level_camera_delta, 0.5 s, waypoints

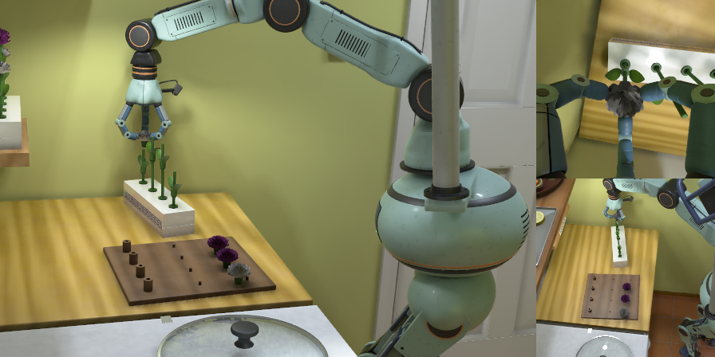R -275 489 1888, 0 100 0, 9 0 -100, 38, tips 0 -29 132, 22 13 132, -23 13 133. Base. Camera 661, 2 29 96, 100 -6 0

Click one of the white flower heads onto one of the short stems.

R500514500500500500486t500507497i491495496m510494494 B500500500
